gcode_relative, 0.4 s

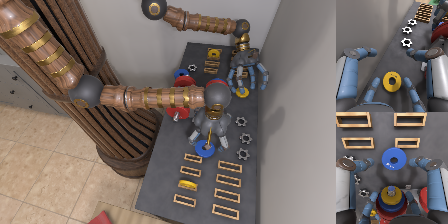R 598 -175 882, 0 5 -100, -70 71 4, 135, tips 0 -77 179, 77 0 179, 0 78 179, -78 0 179. L 745 117 873, 30 -68 -67, -45 -72 53, 116, tips 0 68 179, 67 0 179, 0 -68 179, -67 0 179. Base. Camera 583 -547 1621, -21 50 -84, 96 26 -9

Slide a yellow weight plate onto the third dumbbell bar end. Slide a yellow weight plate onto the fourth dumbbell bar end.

T1 G91 G1 X0.0 Y0.0 Z0.0 A0.0 B0.0 C0.0 S135.7
T2 G91 G1 X0.1 Y0.0 Z-18.2 A0.0 B0.0 C0.0 S115.8
